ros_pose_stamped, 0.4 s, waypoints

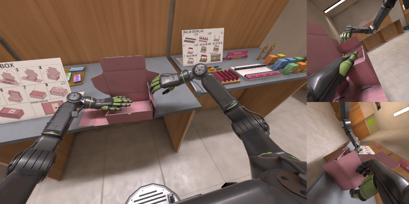R 536 -154 970, 39 37 -84, -6 93 37, 54, tips 15 13 124, 21 81 126, 5 84 126, -13 81 122, -27 83 109. L 526 85 859, -18 -49 -85, -3 87 -50, 29, tips 56 -104 74, 26 -141 100, 4 -154 102, -17 -145 98, -40 -124 82. Base. Camera 97 -20 1356, 68 -16 -71, -23 -97 0
right_pose: {position: {x: 0.5365, y: -0.1537, z: 0.9700}, orientation: {x: 0.008, y: 0.960, z: 0.193, w: 0.202}}
right_gripper: {position: 0.0545}
right_thumb: {thumb_x: 0.0151, thumb_y: 0.0130, thumb_z: 0.1245}
right_index: {index_x: 0.0214, index_y: 0.0811, index_z: 0.1255}
right_middle: {middle_x: 0.0047, middle_y: 0.0838, middle_z: 0.1261}
right_ring: {ring_x: -0.0125, ring_y: 0.0812, ring_z: 0.1219}
right_little: {little_x: -0.0275, little_y: 0.0830, little_z: 0.1090}
left_pose: {position: {x: 0.5259, y: 0.0845, z: 0.8588}, orientation: {x: -0.006, y: -0.962, z: 0.257, w: 0.091}}
left_gripper: {position: 0.0286}
left_thumb: {thumb_x: 0.0564, thumb_y: -0.1037, thumb_z: 0.0740}
left_index: {index_x: 0.0261, index_y: -0.1411, index_z: 0.1001}
left_middle: {middle_x: 0.0039, middle_y: -0.1536, middle_z: 0.1017}
left_ring: {ring_x: -0.0173, ring_y: -0.1446, ring_z: 0.0980}
left_little: {little_x: -0.0402, little_y: -0.1241, little_z: 0.0820}
base: {forward: 0.0000, left: 0.0000, turn_left: 0.000}

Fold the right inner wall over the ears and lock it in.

right_pose: {position: {x: 0.5456, y: -0.1174, z: 0.9408}, orientation: {x: 0.011, y: 0.961, z: 0.137, w: 0.240}}
right_gripper: {position: 0.0531}
right_thumb: {thumb_x: 0.0155, thumb_y: 0.0125, thumb_z: 0.1245}
right_index: {index_x: 0.0215, index_y: 0.0810, index_z: 0.1255}
right_middle: {middle_x: 0.0046, middle_y: 0.0809, middle_z: 0.1255}
right_ring: {ring_x: -0.0126, ring_y: 0.0809, ring_z: 0.1219}
right_little: {little_x: -0.0273, little_y: 0.0830, little_z: 0.1087}
left_pose: {position: {x: 0.5226, y: 0.0844, z: 0.8432}, orientation: {x: -0.004, y: -0.960, z: 0.261, w: 0.102}}
left_gripper: {position: 0.0277}
left_thumb: {thumb_x: 0.0532, thumb_y: -0.1045, thumb_z: 0.0748}
left_index: {index_x: 0.0263, index_y: -0.1438, index_z: 0.0960}
left_middle: {middle_x: 0.0039, middle_y: -0.1537, middle_z: 0.1016}
left_ring: {ring_x: -0.0172, ring_y: -0.1447, ring_z: 0.0978}
left_little: {little_x: -0.0399, little_y: -0.1228, little_z: 0.0846}
base: {forward: 0.0000, left: -0.0001, turn_left: -0.001}
